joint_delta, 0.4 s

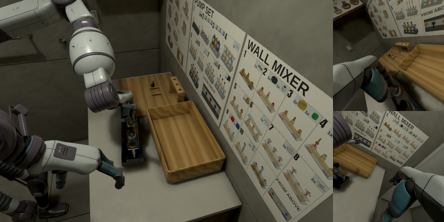R joints 61 60 -17 125 60 -99 38, 612 -354 1210, 1 0 -100, 100 0 1, 119, tips 21 -14 152, 30 130 154, 6 130 154. L joints 125 12 -116 96 87 -104 157, 689 15 1073, 6 8 -100, -20 -97 -9, 6, tips 27 -38 153, 30 -73 155, 9 -56 79. Torso joints 514. Camera 765 -637 1711, 10 72 -69, 99 -11 2

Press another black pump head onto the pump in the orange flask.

R502499499499500499499500t500500500i500500500m500500500 L492499496497494505502494t504473491i499527488m500500500
